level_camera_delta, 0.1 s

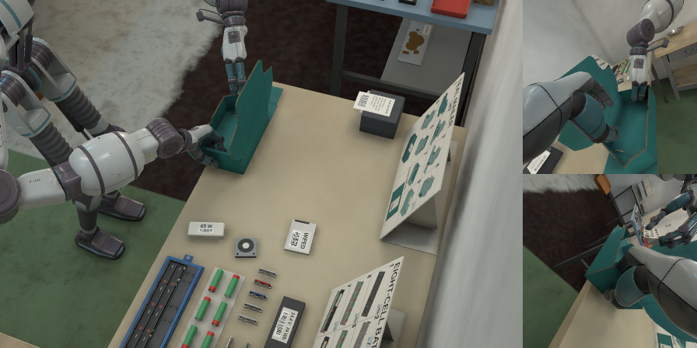R -182 1497 1213, 44 89 -13, 33 -2 94, 3, tips 21 48 152, 30 71 153, 7 71 152. L -118 1369 1399, 5 94 -32, -15 33 93, 52, tips 21 -23 153, 30 -94 154, 6 -96 154. Base. Camera 2352, -2 79 61, 100 3 0

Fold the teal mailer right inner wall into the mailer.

R500502500500500500497t507530487i499482493m500487492 L499502473503517494503t500502500i500498500m500500500 B500500500
